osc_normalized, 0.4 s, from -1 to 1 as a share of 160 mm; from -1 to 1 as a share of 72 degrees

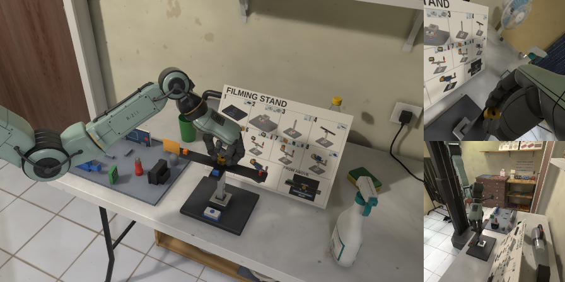R 598 -429 204, 1 0 -100, 32 -95 0, 20, tips 20 34 148, 31 71 150, 8 75 150, -14 51 67. Camera -86 -783 862, 68 39 -62, 51 -86 2

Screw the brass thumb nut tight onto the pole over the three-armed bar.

[0.003, 0.000, 0.001, 0.001, 0.003, -0.461, 0.92, 0.000, 0.000, 0.000, 0.000, 0.000, 0.000, 0.000, 0.000, 0.000, 0.000, 0.000, 0.000]
